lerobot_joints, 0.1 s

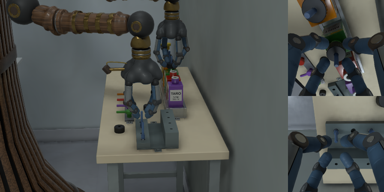R joints 70 -2 -48 93 -1 -91 -67, 500 -397 125, 0 0 -100, 71 70 0, 30, tips 0 -24 179, 25 0 179, 0 25 179, -25 0 179. L joints 8 21 -39 75 13 -91 -128, 638 42 166, 0 0 -100, 93 37 -1, 42, tips 0 31 178, 31 0 179, 0 -31 179, -30 0 179. Torso joints 713. Base. Camera 458 -1734 656, 3 94 -34, 100 -4 -1
{"right_j1.pos": 70.1, "right_j2.pos": -2.1, "right_j3.pos": -47.8, "right_j4.pos": 92.6, "right_j5.pos": -1.5, "right_j6.pos": -91.0, "right_j7.pos": -67.1, "right_grip.pos": 15, "right_thumb_x.pos": 0.0, "right_thumb_y.pos": -24.5, "right_thumb_z.pos": 179.2, "right_index_x.pos": 24.7, "right_index_y.pos": -0.2, "right_index_z.pos": 178.9, "right_middle_x.pos": 0.0, "right_middle_y.pos": 24.9, "right_middle_z.pos": 178.6, "right_ring_x.pos": -24.9, "right_ring_y.pos": 0.0, "right_ring_z.pos": 178.7, "left_j1.pos": 7.9, "left_j2.pos": 20.9, "left_j3.pos": -39.3, "left_j4.pos": 74.5, "left_j5.pos": 13.3, "left_j6.pos": -90.8, "left_j7.pos": -128.5, "left_grip.pos": 21, "left_thumb_x.pos": 0.0, "left_thumb_y.pos": 30.6, "left_thumb_z.pos": 178.5, "left_index_x.pos": 30.8, "left_index_y.pos": -0.4, "left_index_z.pos": 178.6, "left_middle_x.pos": 0.1, "left_middle_y.pos": -31.0, "left_middle_z.pos": 179.1, "left_ring_x.pos": -30.5, "left_ring_y.pos": -0.1, "left_ring_z.pos": 178.8, "t1.pos": 712.5, "forward.pos": 0.0, "left.pos": 0.0, "turn_left.pos": 0.0}

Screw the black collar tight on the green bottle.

{"right_j1.pos": 70.1, "right_j2.pos": -2.1, "right_j3.pos": -47.8, "right_j4.pos": 92.6, "right_j5.pos": -1.5, "right_j6.pos": -91.0, "right_j7.pos": -67.1, "right_grip.pos": 15, "right_thumb_x.pos": 0.0, "right_thumb_y.pos": -24.3, "right_thumb_z.pos": 179.1, "right_index_x.pos": 25.8, "right_index_y.pos": -0.2, "right_index_z.pos": 178.8, "right_middle_x.pos": 0.0, "right_middle_y.pos": 25.9, "right_middle_z.pos": 178.5, "right_ring_x.pos": -26.0, "right_ring_y.pos": 0.0, "right_ring_z.pos": 178.6, "left_j1.pos": 4.7, "left_j2.pos": 20.4, "left_j3.pos": -34.6, "left_j4.pos": 74.5, "left_j5.pos": 11.7, "left_j6.pos": -91.8, "left_j7.pos": -105.2, "left_grip.pos": 23, "left_thumb_x.pos": 0.0, "left_thumb_y.pos": 31.7, "left_thumb_z.pos": 178.7, "left_index_x.pos": 32.3, "left_index_y.pos": -0.4, "left_index_z.pos": 178.9, "left_middle_x.pos": 0.1, "left_middle_y.pos": -32.7, "left_middle_z.pos": 179.5, "left_ring_x.pos": -32.0, "left_ring_y.pos": -0.1, "left_ring_z.pos": 179.1, "t1.pos": 712.6, "forward.pos": 0.0, "left.pos": -0.1, "turn_left.pos": 0.0}
